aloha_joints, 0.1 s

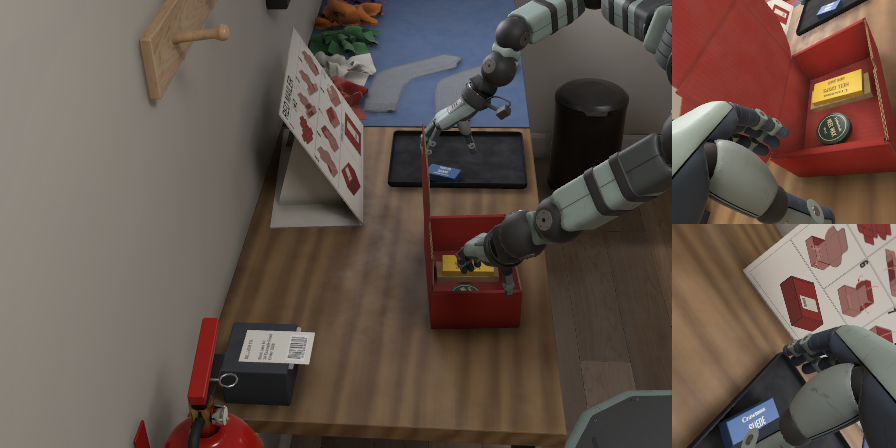R joints 103 71 66 114 47 22 -60, 497 -319 97, 0 0 -100, 100 7 0, 81, tips 12 -10 103, 18 89 104, 4 89 105, -10 89 102. L joints 138 39 11 112 -7 -21 -70, 465 180 150, -10 -16 -98, -57 82 -7, 69, tips 12 2 105, 17 -80 106, 3 -80 105, -10 -81 102. Torso joints 715. Base. Camera 634 1405 1105, 5 -82 -57, -100 -3 -5
[2.404, 0.677, 0.186, 1.957, -0.124, -0.359, -1.220, 0.86, 0.012, 0.002, 0.105, 0.017, -0.080, 0.106, 0.003, -0.080, 0.105, -0.010, -0.081, 0.102, 1.798, 1.246, 1.158, 1.982, 0.815, 0.387, -1.039, 1.00, 0.012, -0.010, 0.103, 0.018, 0.089, 0.104, 0.004, 0.089, 0.105, -0.010, 0.089, 0.102, 0.715, 0.000, 0.000, 0.000]

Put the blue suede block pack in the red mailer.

[2.403, 0.677, 0.186, 1.957, -0.125, -0.358, -1.220, 0.86, 0.013, 0.002, 0.105, 0.017, -0.080, 0.106, 0.003, -0.081, 0.106, -0.010, -0.080, 0.102, 1.748, 1.222, 1.199, 1.962, 0.876, 0.479, -0.878, 1.00, 0.012, -0.010, 0.103, 0.018, 0.089, 0.105, 0.004, 0.089, 0.105, -0.010, 0.090, 0.102, 0.715, 0.000, 0.000, 0.000]
